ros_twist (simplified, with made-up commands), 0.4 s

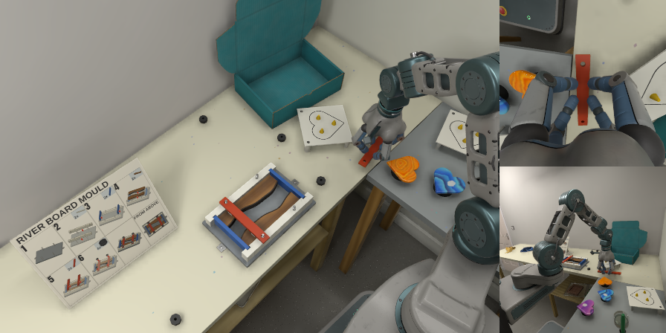R 450 -295 47, 0 0 -100, 84 -54 1, 30, tips 0 -24 155, 25 0 156, 0 25 156, -24 0 156. Base. Camera 111 435 1049, 43 -35 -83, -65 -76 -1

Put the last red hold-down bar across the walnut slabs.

twist: {linear: {x: -0.025, y: 0.118, z: 0.093}, angular: {x: 0.00, y: -0.01, z: 0.64}}
gripper: {position: 0.015}
thumb: {thumb_x: 0.000, thumb_y: 0.014, thumb_z: -0.009}
index: {index_x: -0.019, index_y: 0.000, index_z: -0.019}
middle: {middle_x: 0.000, middle_y: -0.019, middle_z: -0.019}
ring: {ring_x: 0.021, ring_y: 0.000, ring_z: -0.017}
cmd_vel: {linear: {x: 0.000, y: 0.000}, angular: {z: 0.000}}
